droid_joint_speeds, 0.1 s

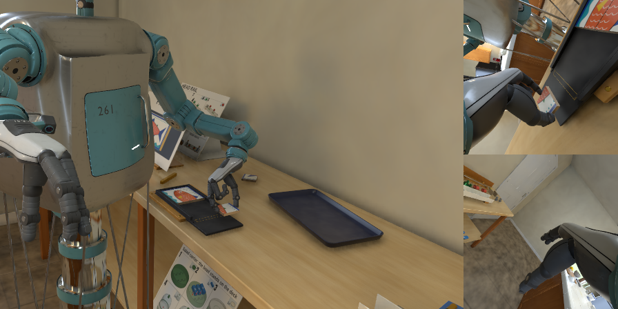R joints -21 61 39 134 36 -71 35, 411 -479 333, 36 -22 -91, 89 -21 40, 96, tips 15 -12 123, 21 106 124, 4 106 125. L joints -8 44 -6 111 83 -78 -114, 303 251 60, 37 -21 -90, 50 87 1, 33, tips 14 -13 124, 16 -78 126, 7 -45 63. Torso joints 439. Base. Camera 767 -804 572, -38 88 -29, 91 42 7

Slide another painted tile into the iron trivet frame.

[0.00, 0.00, 0.00, 0.00, 0.00, 0.00, 0.00, 0.00, 0.000, 0.000, 0.000, 0.000, 0.000, 0.000, 0.000, 0.000, 0.000, -0.02, -0.05, -0.04, -0.12, -0.04, 0.06, -0.13, 0.81, 0.000, 0.000, 0.000, 0.000, 0.000, 0.000, 0.000, 0.000, 0.000, 0.000, 0.000, 0.000, 0.00]
